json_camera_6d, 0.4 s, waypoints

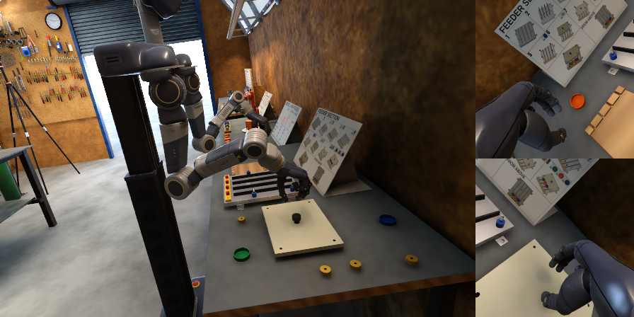R 180 120 866, 14 93 34, 94 -23 26, 42, tips 15 18 124, 24 75 126, 6 75 125, -10 40 66, -22 40 59. L 125 -117 1429, 13 93 33, -95 2 32, 27, tips 15 -26 124, 24 -68 126, 6 -68 125, -10 -41 66, -21 -39 59. Base. Camera 519, -14 -93 -33
{"right": {"position": [0.180, 0.120, 0.866], "rotation": [-0.318, -0.279, 0.906, 0.938, -0.234, 0.257], "gripper": 0.042, "thumb": [0.015, 0.018, 0.124], "index": [0.024, 0.075, 0.126], "middle": [0.006, 0.075, 0.125], "ring": [-0.010, 0.040, 0.066], "little": [-0.022, 0.040, 0.059]}, "left": {"position": [0.125, -0.117, 1.429], "rotation": [-0.290, 0.354, -0.889, -0.948, 0.022, 0.318], "gripper": 0.027, "thumb": [0.015, -0.026, 0.124], "index": [0.024, -0.068, 0.126], "middle": [0.006, -0.068, 0.125], "ring": [-0.010, -0.041, 0.066], "little": [-0.021, -0.039, 0.059]}, "base": [0.000, 0.000, 0.000]}

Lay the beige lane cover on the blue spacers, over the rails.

{"right": {"position": [0.181, 0.148, 0.831], "rotation": [-0.309, -0.285, 0.908, 0.940, -0.238, 0.245], "gripper": 0.043, "thumb": [0.015, 0.017, 0.124], "index": [0.024, 0.075, 0.126], "middle": [0.006, 0.075, 0.125], "ring": [-0.010, 0.040, 0.066], "little": [-0.021, 0.039, 0.059]}, "left": {"position": [0.125, -0.117, 1.430], "rotation": [-0.286, 0.355, -0.890, -0.948, 0.027, 0.316], "gripper": 0.027, "thumb": [0.015, -0.026, 0.124], "index": [0.024, -0.068, 0.126], "middle": [0.006, -0.068, 0.125], "ring": [-0.010, -0.040, 0.066], "little": [-0.021, -0.039, 0.059]}, "base": [0.000, 0.000, 0.000]}
